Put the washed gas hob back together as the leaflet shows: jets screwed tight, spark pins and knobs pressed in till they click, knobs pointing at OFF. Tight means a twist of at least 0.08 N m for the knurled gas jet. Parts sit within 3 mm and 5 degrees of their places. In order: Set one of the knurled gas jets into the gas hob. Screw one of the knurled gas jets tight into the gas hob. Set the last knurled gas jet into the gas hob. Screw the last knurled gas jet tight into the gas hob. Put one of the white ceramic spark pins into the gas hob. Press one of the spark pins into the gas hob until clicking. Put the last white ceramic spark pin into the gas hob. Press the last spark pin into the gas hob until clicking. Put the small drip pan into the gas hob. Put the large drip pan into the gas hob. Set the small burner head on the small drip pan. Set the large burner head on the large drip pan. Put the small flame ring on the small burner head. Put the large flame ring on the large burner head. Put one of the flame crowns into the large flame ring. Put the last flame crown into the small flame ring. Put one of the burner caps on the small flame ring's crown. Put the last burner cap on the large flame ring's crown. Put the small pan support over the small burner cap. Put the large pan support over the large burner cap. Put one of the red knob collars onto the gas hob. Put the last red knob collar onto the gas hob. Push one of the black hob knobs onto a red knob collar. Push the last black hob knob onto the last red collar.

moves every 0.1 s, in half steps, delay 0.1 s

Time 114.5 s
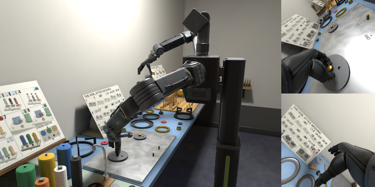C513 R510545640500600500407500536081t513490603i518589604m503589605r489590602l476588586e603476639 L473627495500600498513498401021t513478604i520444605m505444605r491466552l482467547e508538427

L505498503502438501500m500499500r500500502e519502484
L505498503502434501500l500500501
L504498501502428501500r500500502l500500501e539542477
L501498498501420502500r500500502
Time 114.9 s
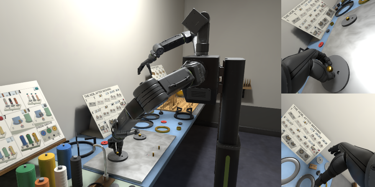C513 R510545641500600500407500536081t513490603i518589604m503589605r489590602l476588586e603476639 L474628496501600499555498416021t513478604i520444605m505444605r492466554l482468549e513539423

L499496498499406504500
L496496499499392504500l500499501
L496496501501384504500
L498498501501386504500
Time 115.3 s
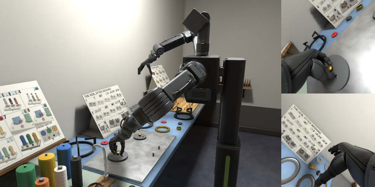C513 R510545640500600500407500536081t513490603i518589604m503589605r489590602l476588586e603476639 L474627496501600499589498455021t513478604i520444605m505443605r492466556l482467550e515545423

L500498500499420504500
hold
hold
Lt500498500i500503500m500502500
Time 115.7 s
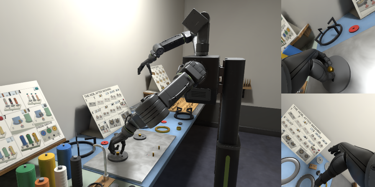C513 R510545641500600500407500536081t513490603i518589604m503589605r489590602l476588586e603476639 L473627496500600500600500498021t513478604i520444605m505443605r492466556l482467550e513552427

Lt500495500i500505500m500504500
L502500499500500500500i500505500
Lt500496500i500505500m500504500
Lt500496500i500505500m500504500
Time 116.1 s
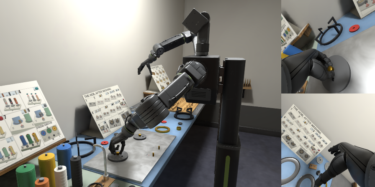C513 R510545641500600500407500536081t513490603i518589604m503589605r489590602l476588586e603476639 L473627496500600500600500498013t513474604i520449605m505448605r492466556l482467550e513552427

Lt500501500i500506500m500504501
L501498498500506500500i499500500m500504501
L500500500500540500500t500496499i499504499m500501500
L502500499500580500500t501487496i498506497m500503497r500500498l500500498
